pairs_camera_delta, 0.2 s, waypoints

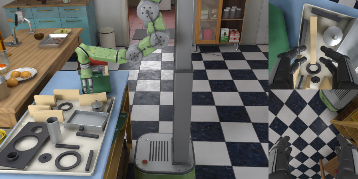R 192 -367 2419, 5 87 49, -76 35 -55, 126, tips 18 -74 147, 18 74 147, -18 74 147, -18 -74 147. L -285 -3 1786, 5 87 48, 11 47 -87, 38, tips 18 27 147, 18 -27 147, -18 -27 147, -18 27 147. Base. Camera 1756, -5 -87 -49

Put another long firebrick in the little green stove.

R: position x=+0 y=+0 z=+0 index index_x=+0 index_y=+0 index_z=+0 middle middle_x=+0 middle_y=+0 middle_z=+0 ring ring_x=+0 ring_y=+0 ring_z=+0 | L: position x=+0 y=+6 z=+3 rotation rx=+0.2 ry=-0.2 rz=-0.2 grip=+1 thumb thumb_x=+0 thumb_y=+0 thumb_z=+0 index index_x=+0 index_y=+0 index_z=+0 middle middle_x=+0 middle_y=+0 middle_z=+0 ring ring_x=+0 ring_y=+0 ring_z=+0 | base forward=+0 left=+0 turn_left=+0.0
